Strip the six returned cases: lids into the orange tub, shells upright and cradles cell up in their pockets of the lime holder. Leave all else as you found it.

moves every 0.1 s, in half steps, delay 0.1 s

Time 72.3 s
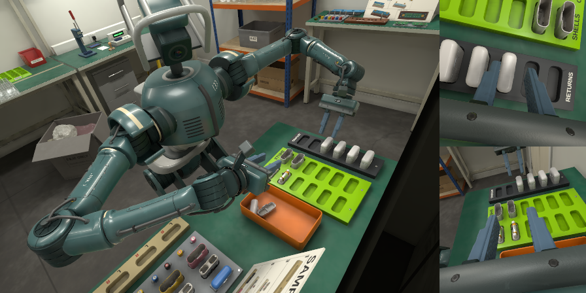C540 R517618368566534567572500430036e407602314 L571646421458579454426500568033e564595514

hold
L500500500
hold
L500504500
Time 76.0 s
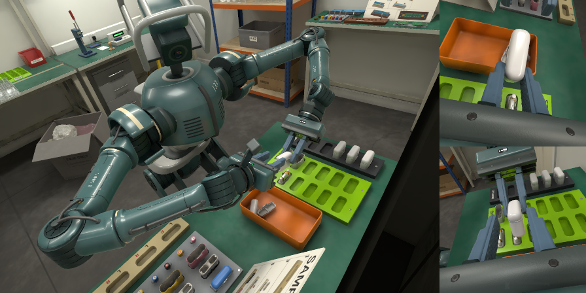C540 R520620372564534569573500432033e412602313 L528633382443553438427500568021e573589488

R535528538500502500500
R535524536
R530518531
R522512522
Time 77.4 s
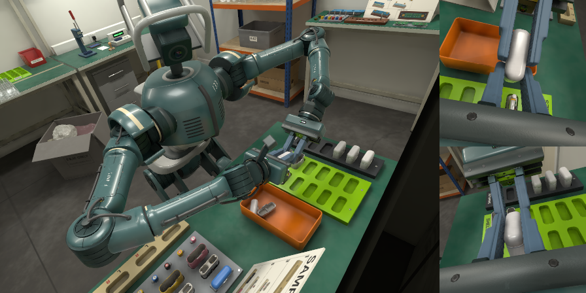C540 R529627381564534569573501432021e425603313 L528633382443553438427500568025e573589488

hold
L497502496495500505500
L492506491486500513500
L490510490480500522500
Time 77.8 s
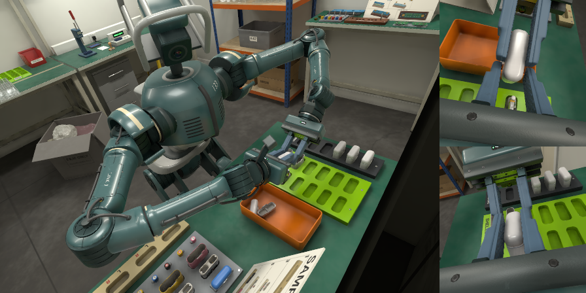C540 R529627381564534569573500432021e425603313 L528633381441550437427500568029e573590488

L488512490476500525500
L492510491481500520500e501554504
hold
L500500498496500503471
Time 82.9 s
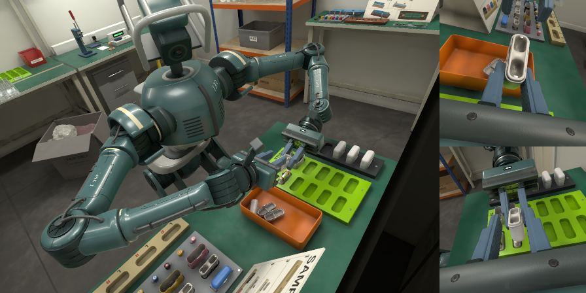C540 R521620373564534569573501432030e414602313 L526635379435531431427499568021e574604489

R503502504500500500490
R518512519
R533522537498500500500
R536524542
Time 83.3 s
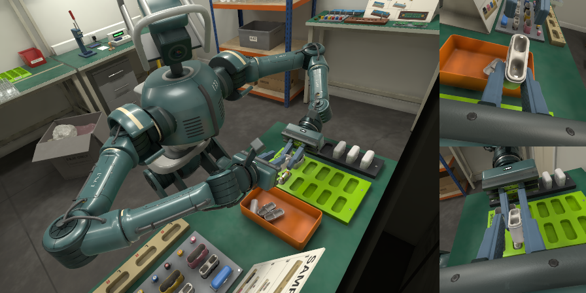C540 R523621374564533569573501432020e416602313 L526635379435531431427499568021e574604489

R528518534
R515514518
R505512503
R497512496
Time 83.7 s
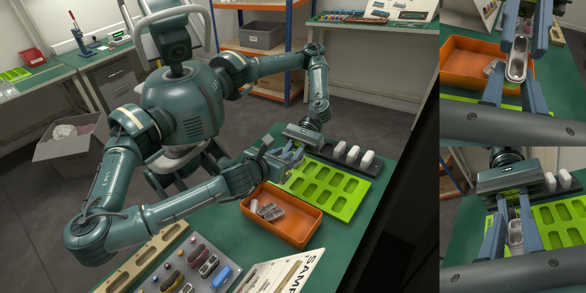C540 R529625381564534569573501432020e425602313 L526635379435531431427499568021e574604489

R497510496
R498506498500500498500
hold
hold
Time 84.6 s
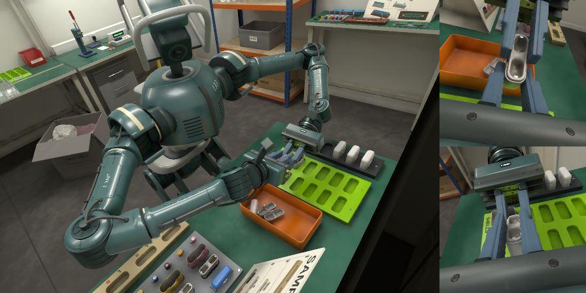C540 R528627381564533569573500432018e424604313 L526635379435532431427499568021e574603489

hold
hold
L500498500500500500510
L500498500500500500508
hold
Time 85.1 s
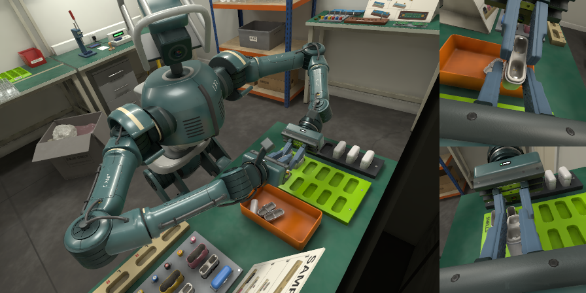C540 R528628381564533569573500432017e424604313 L526635379435532431427499568031e574603489

hold
L502498502505500495500
L505494505514500485500
L508488509520502478500
L510486510524500475500
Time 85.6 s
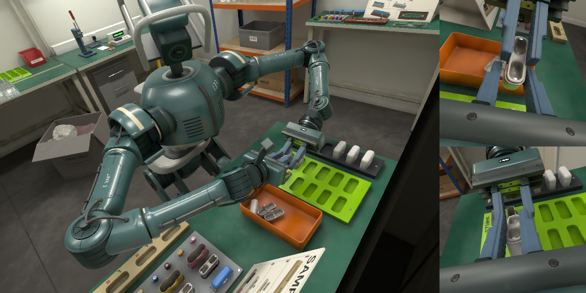C540 R528628381564533569573500432017e424604313 L526635380437537432427499568029e574599489

L508490509521500480500
hold
L502500502504500497471
hold
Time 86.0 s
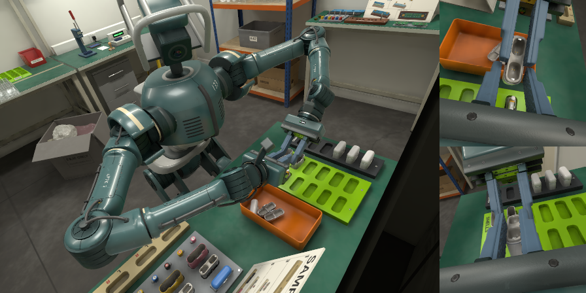C540 R528628381564533569573500432017e424604313 L527633381442554439427500568029e573588487

hold
hold
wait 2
R500498500 L500502498
R500494502 L500504498
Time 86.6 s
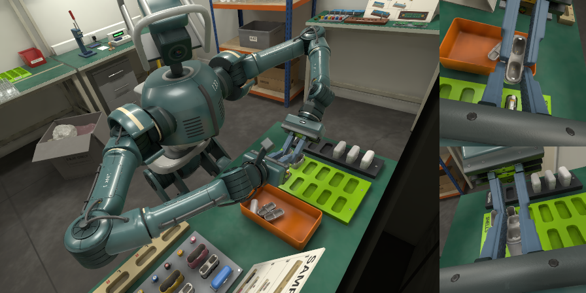C540 R528628381564533569573500432017e424604313 L528633381442554439427500568021e573588487

R503488504 L498508498
R503482506500500500500 L497514496
R505476507 L495520497502500500500
R508468511 L493526495
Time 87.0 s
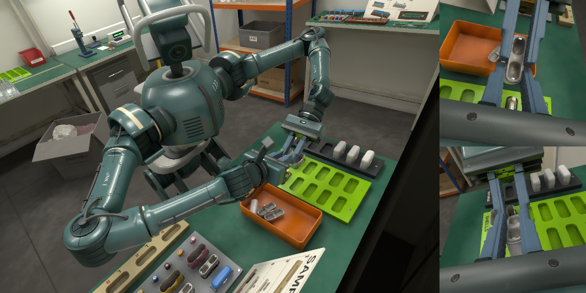C540 R528626381564535568573500432018e424602313 L527633381442553438427500568021e573589487

R505478505 L495518495
R505478505 L495516497
R505484505 L497512496
R502492502
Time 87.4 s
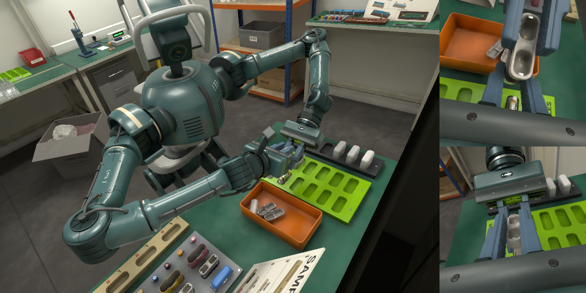C540 R530621382564534569573500432017e426600313 L526637380442554439427499568021e573589485

hold
hold
hold
R498506498472486470500e496514499 L522514522502500498500
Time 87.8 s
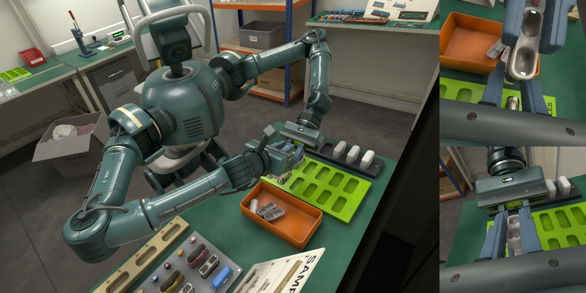C540 R530620382564534569573500432017e426599313 L526638380442554439427499568021e573590484

R495510497445470441500 L544528543503500495500
R495512495432462427500 L569538559512500490500
R497512492429462423500e494542501 L582538562521498482500e488488545
R495514493429464423500 L584534560524498475500e487476531
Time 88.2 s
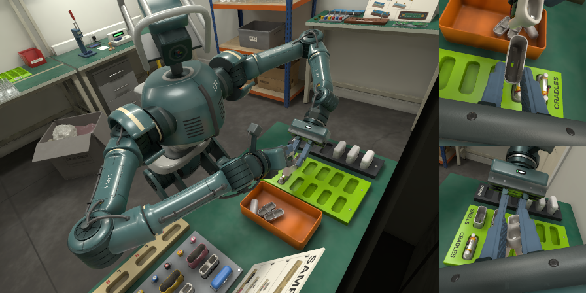C540 R529622382564534569574448457017e425605313 L537643389445560442427499568021e572592492

R493512495430462425500 L577528553524500475500
R495512495430462425500 L564522541523500480500
R497510494435466430500 L550516532518498485500
R497508496459478454500 L528510517510500490500
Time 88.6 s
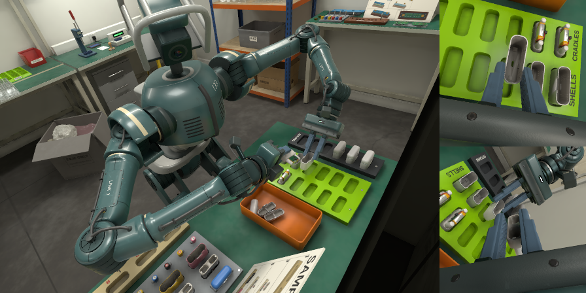C540 R528625380564534569537408511017e424613313 L551649399456576452426500568021e570589497

hold
R500500500497498496500
hold
R500500500495498495500
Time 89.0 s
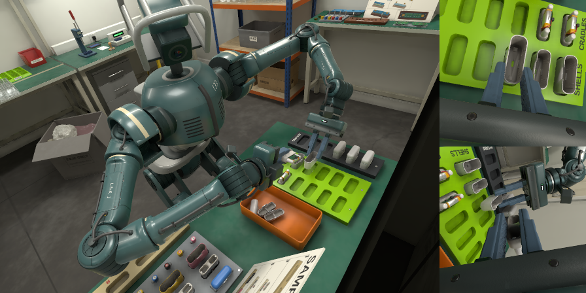C540 R528625380564534569523406525017e423617314 L553650400458579455426500568021e570588497

R498504498472486470500e496506501 L498510500
R495510497447472444500 L496520501500498500500
R495512495432464429500 L496530501
R495512495430462425500 L500530498e505520495
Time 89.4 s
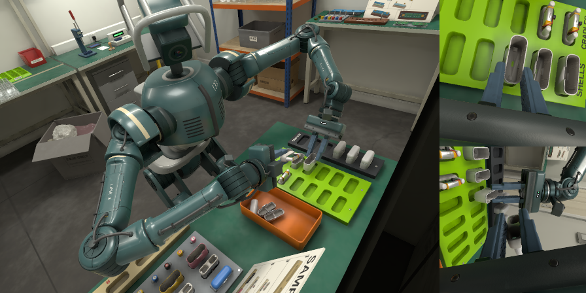C540 R527627380564534569494413549017e423618314 L553652401458579455426500567021e570588497

R495512495429462423500 L502524500e504520499
R495512495435464430500 L500516500500500500510
R497508496457478455500 L500508500
R500502498483492483500
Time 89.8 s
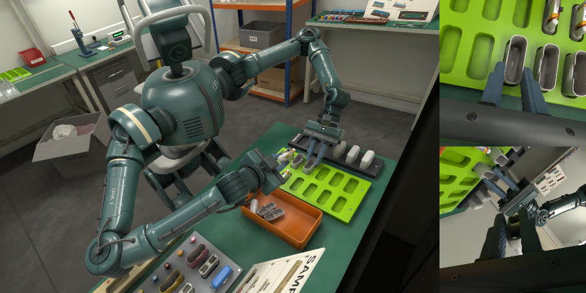C540 R526629379564534569444459572017e422626316 L553657400459579455426500567026e571592497

R500500500497498496500
hold
hold
hold
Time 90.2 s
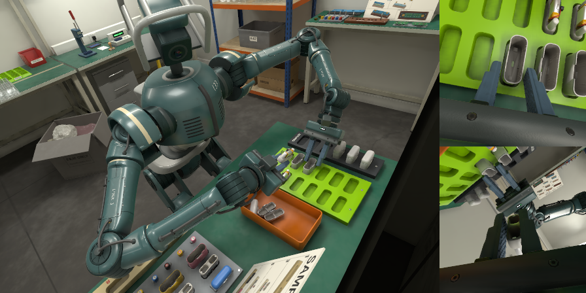C540 R526629379564534569441464572017e422627316 L553657400459579455426500567031e571592496

R498504498472486470500e496508503 L503466506498500500500
R497508496449472444500 L503432508496500503500
R498506498460478456500 L482408491491500508500
R500504498483492483500 L454400470484502515500
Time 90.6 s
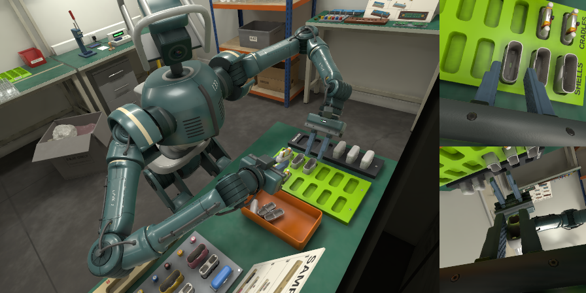C540 R526630378564534569428495569017e421629317 L553648401458577453426500567031e570590499

L433400453479502520500
L428406448477502520500e502482479
L435420453481502520500e504482475
L442430458483502517500e504486477
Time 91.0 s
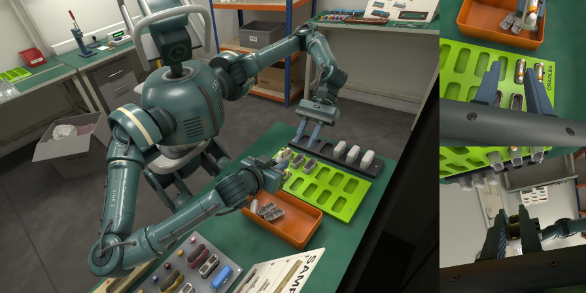C540 R526630378564534569427500569017e421630317 L540628392448564444427500568031e570587498

L453442466486500515500
L465456474488500510500
L479474485
hold
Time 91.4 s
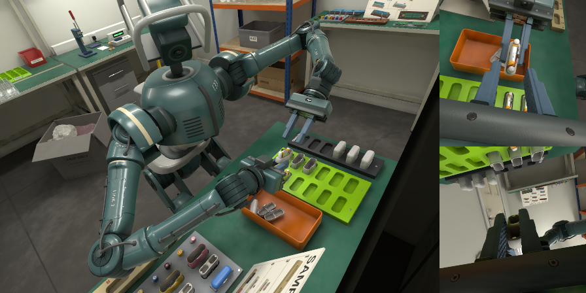C540 R526630378564534569427500569017e421629317 L531617385443554438427500568031e571585493

hold
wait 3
L502502502
hold
hold
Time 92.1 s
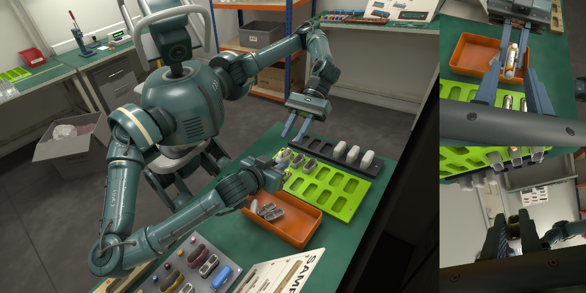C540 R526630378564534569427499569017e421629317 L531617385442553438427500568031e571585493

hold
L490516490498500502497
L482530481
L482532479498500502497
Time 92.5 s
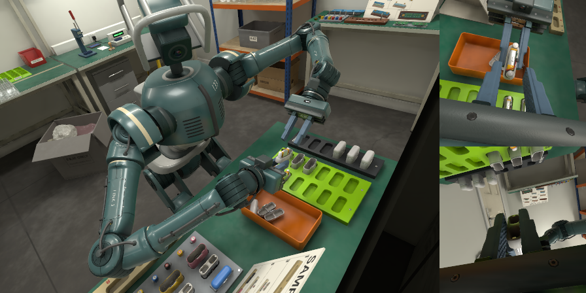C540 R526630378564534568427500569017e421629317 L530619384442553438427500568028e571585493

L487522484
L492514491
L497506496498498500497
hold
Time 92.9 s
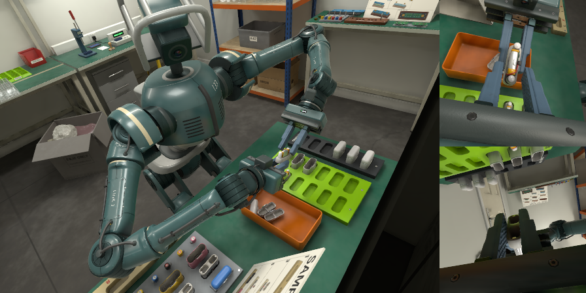C540 R526630378564534569427499569017e421629317 L527623381442552438427500568023e572587488

L500498500500500500497
hold
L500500500500500500497
hold
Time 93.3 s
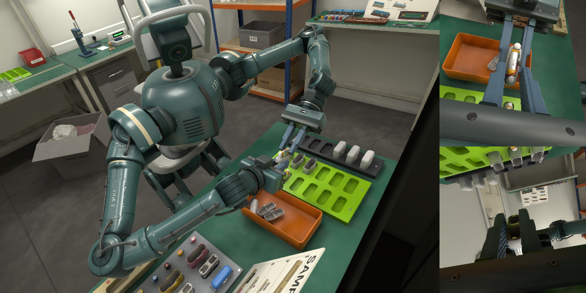C540 R526630378564534569427499569017e421629317 L527623381442552437427500568017e572587489

L500500500500500500497
hold
L500500500500500500497
hold
L500500500500500500497
hold
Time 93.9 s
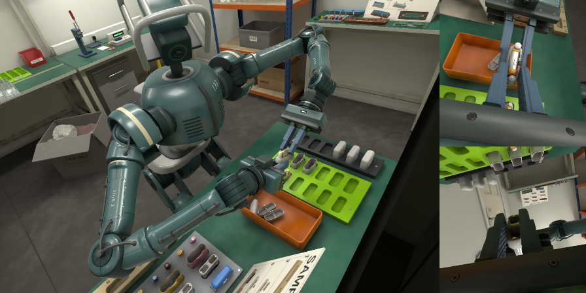C540 R526630378564534569427500569017e421629317 L527623381442552437427500568015e572587489

hold
hold
R500500500500500500519
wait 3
R498500498
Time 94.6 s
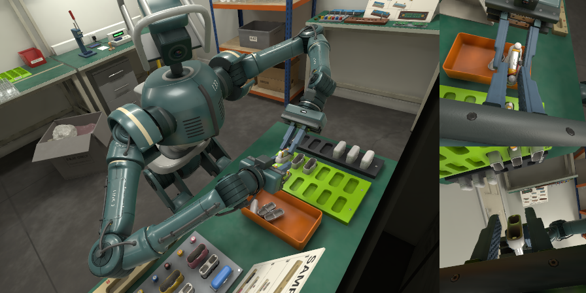C540 R526630378564534569427500569036e421629317 L527623381442552437427500568015e572587489

R483498485
R470494471e461490497 L503502504
R463492462e453488498 L517516515504500497500
R465492464505500503500e457488500 L531536525507500493500
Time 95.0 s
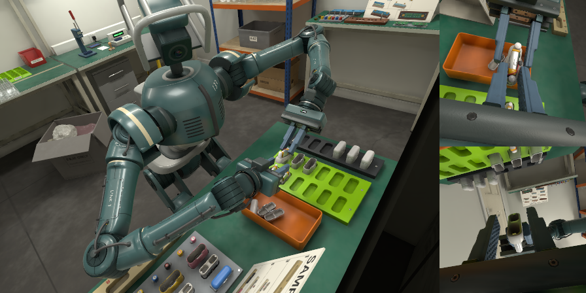C540 R523630375564534568427499569036e417629317 L528623381442552437427500568015e572587489

R477492476528514530500 L538562522516500485500
R490488488553528558500 L534580510522500478500e500482478
R497486496568536573500 L526582499526500475500e502472455
R500488498570536575500 L519574494524498477500e501470449
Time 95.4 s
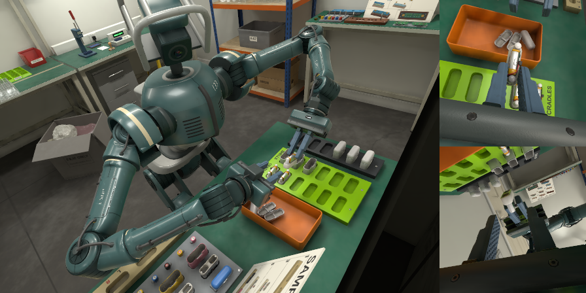C540 R518628370564534569437472573036e410625316 L534635385447563443427500568015e572587489

R500488498570538575500 L517562495521498482500
R498488498565534570500 L514548498516498485500
R498492498541522546500 L508526499510500490500
R500496500
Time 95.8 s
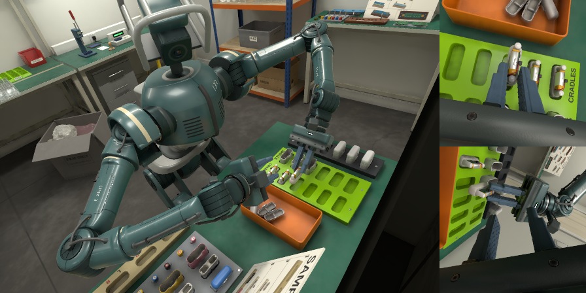C540 R517625369564534569485418555036e410620315 L538648384457577453426500567015e572582480

R500500500503502504500
L500500500
hold
R500500500505502503500 L500502500
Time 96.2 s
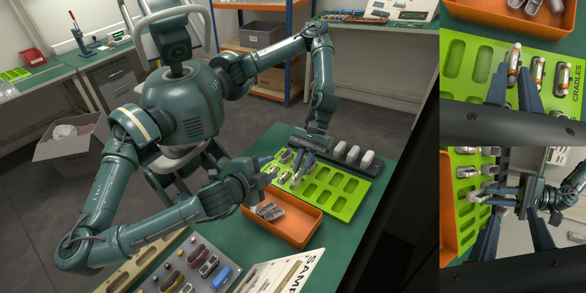C540 R517625369564534569494413549036e410619315 L538649384459579455426500568015e572581478

R500496500528514530500 L500512502498500500500
R500490498553528558500e495474495 L502524502498498502500
R500486498566536572500e497464494 L502532502498498502500
R498486498568538575500e493464495 L502532500
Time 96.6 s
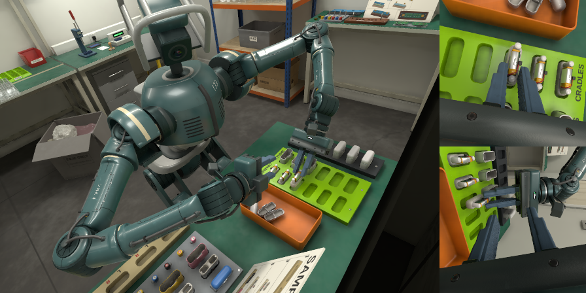C540 R517624369564534569516406531036e409616314 L538652384458579454426500567015e572583479

R498486498570538575500e493472497 L500526500
R498488498568534571500e493472497 L500516500500500500513
R500494498543522545500e498480498
L500502500
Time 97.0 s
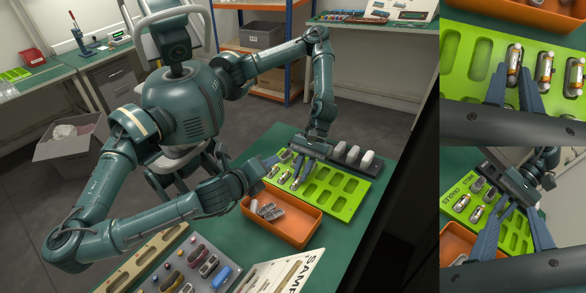C540 R517621368564534569563426477036e408610314 L539657384458578454426500567021e573585478

L500500500
R500500500500500500500
hold
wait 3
R498494500528514530500 L507466507500500500504
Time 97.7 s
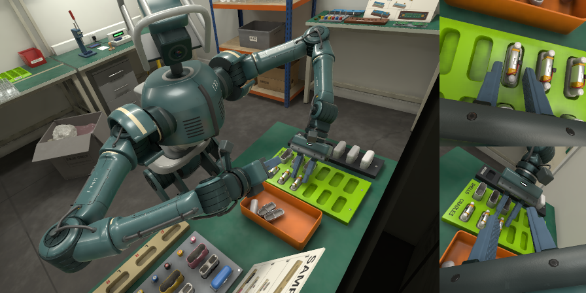C540 R517621368564534568568434469036e408608314 L539657384458578454426500567028e573586478

R498490500555528559500 L517436517
R498486498570536575500 L545430537
R500488498566536572500 L571452554e489502573
R500492498543524547500 L595476566e489516573
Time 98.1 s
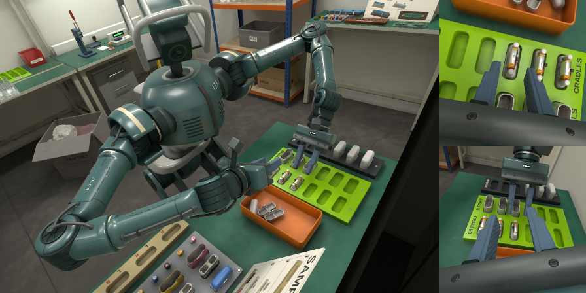C540 R517619368564534569577472442036e408605313 L543648388458578454426500567032e572584485

L600498571502502498500e489524565
L602510571e490530557
R500500500500500500500 L600510569502500500500e490524545
R500500500 L593508563e492518532
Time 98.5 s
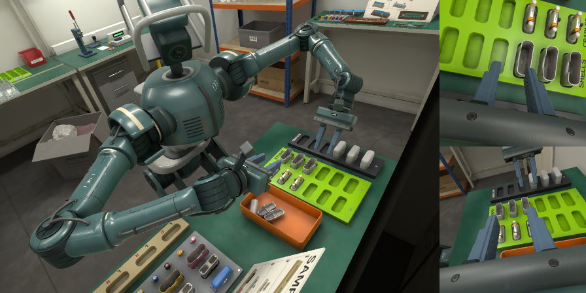C540 R516618368564534569573500432036e408603314 L563645402458578454426501567032e570588499

L579506555e494512521
L563506546
L547506534
L528504519502500498500
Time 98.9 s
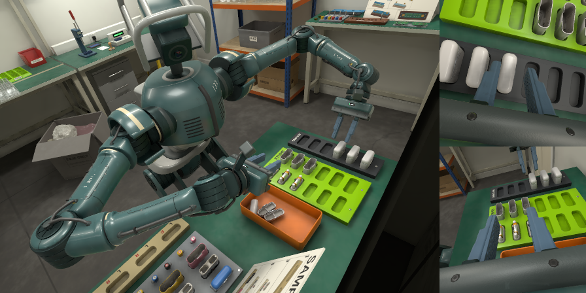C540 R516618368564534569573500432036e408603313 L579647414458578454426500567032e568591504

hold
hold
hold
hold
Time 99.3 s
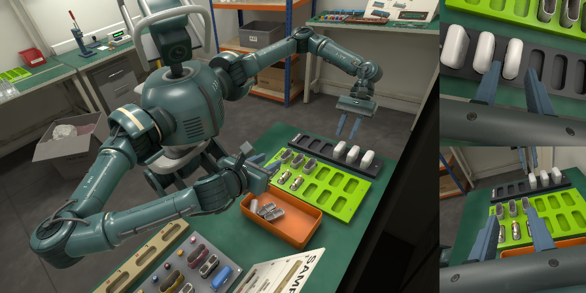C540 R516618368564534569573500432036e408603313 L583647416459579454426500567032e568592505

hold
L497526496
L495550493
L495556493
L495542493
L497524496
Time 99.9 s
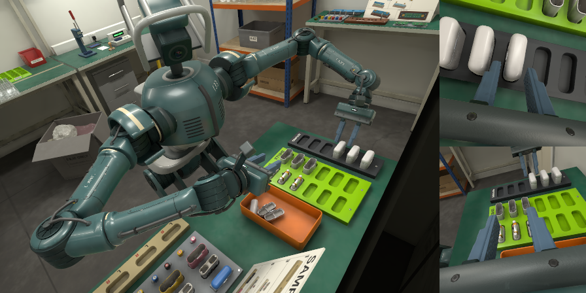C540 R517618368564534569573500432036e408603314 L582655415459579454426500567032e569594503

L498508498500500500468
L500500500
hold
hold
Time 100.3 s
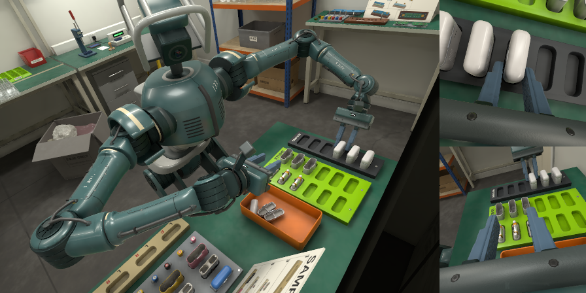C540 R516618368564534569573500432036e408603313 L581658415459579454426500567022e569595503

hold
hold
R513506514 L500466500
R523512524500498500500 L495432497e495476505
R518510521 L475412484496500503500
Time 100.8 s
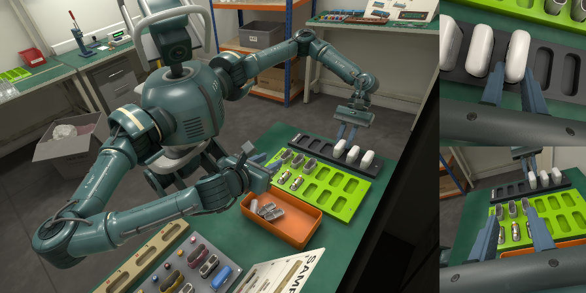C540 R518619370564534569573500432036e408603313 L581653415459579454426500567021e569594503

R507504507 L448420469493500507500
L420444449490502512500
L399468437486502515500
L390484432484500515500e505494485
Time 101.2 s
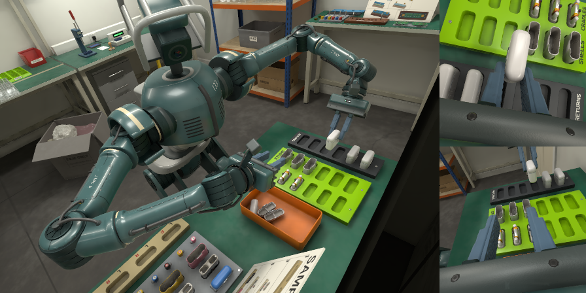C540 R520620371564534569574500432036e412603313 L569639407454574451426500568021e568590504

L388484433482500515500e508494476
L390484432482500515500e510492468
L395484434484500515500
L404484440486500513500
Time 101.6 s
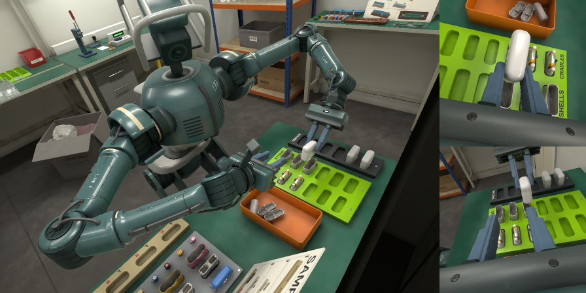C540 R520620371564534569574500432036e412603313 L546636393447563443426500568021e570589499

L418486450488500510500
L434490461489500508500
L448492469491500508500
L472496483
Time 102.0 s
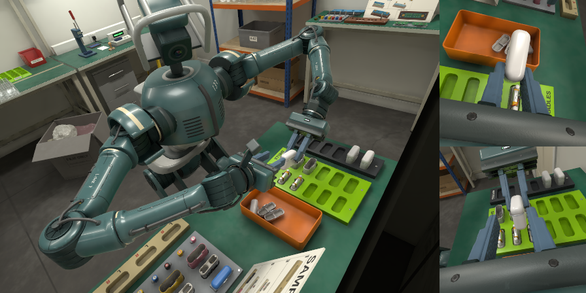C540 R520620371564534569574500432036e412603313 L530633384443555439427500568021e572588490

L491498494
hold
hold
R515516516498502500497
R530528531
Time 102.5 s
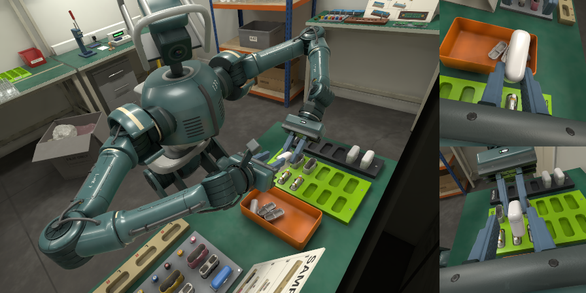C540 R520620371564534569574500432036e412603313 L528633382443553438426500568021e573588488

R538530540e548494497 Le500502500
R535526536500502500500 Le500498498
R530520531
R522512522
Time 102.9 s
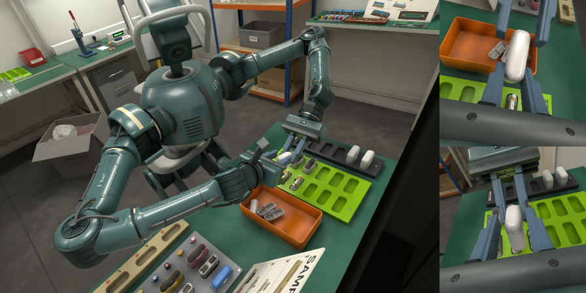C540 R526626378564535568573500432033e421602312 L528633382443553438426500568021e573588488

R512506512
R505502503500500500467
R500500500
hold
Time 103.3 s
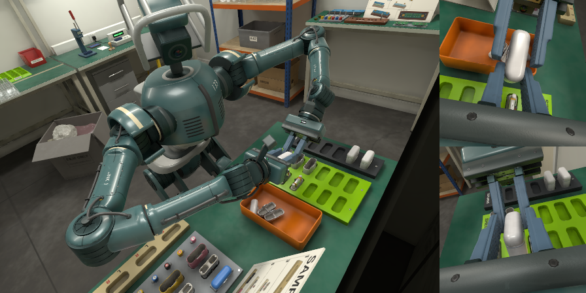C540 R529627382565535568573499431028e426602313 L528633382443553438426500568021e573588488

hold
hold
hold
L498500500500500500510
L498500500500500500508
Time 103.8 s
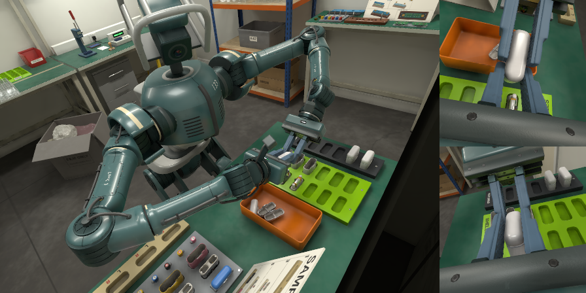C540 R529627382564534568573500432022e426602313 L528633382443553438426500568021e573588488

L500500500
hold
L497504496495500505500
L492508491484502515500
